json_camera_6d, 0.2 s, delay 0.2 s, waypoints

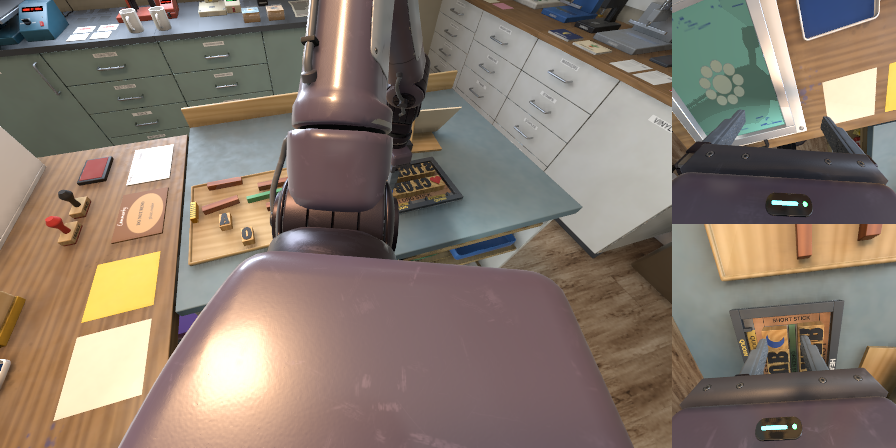R 137 -123 715, 0 60 80, -28 -77 57, 47. L -459 315 246, 0 60 80, 9 -80 60, 110. Base. Head -85 53. Camera 1423, 0 -60 -80
{"right": {"position": [0.137, -0.123, 0.715], "rotation": [-0.961, 0.221, -0.165, -0.276, -0.771, 0.574], "gripper": 0.047}, "left": {"position": [-0.459, 0.315, 0.246], "rotation": [-0.996, -0.072, 0.052, 0.089, -0.798, 0.596], "gripper": 0.110}, "base": [0.000, 0.000, 0.000], "head": [-1.482, 0.930]}

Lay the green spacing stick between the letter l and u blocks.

{"right": {"position": [0.061, -0.188, 0.757], "rotation": [-0.963, 0.215, -0.165, -0.271, -0.769, 0.578], "gripper": 0.021}, "left": {"position": [-0.459, 0.314, 0.247], "rotation": [-0.996, -0.072, 0.052, 0.089, -0.799, 0.595], "gripper": 0.110}, "base": [-0.001, 0.000, -0.001], "head": [-1.480, 0.930]}
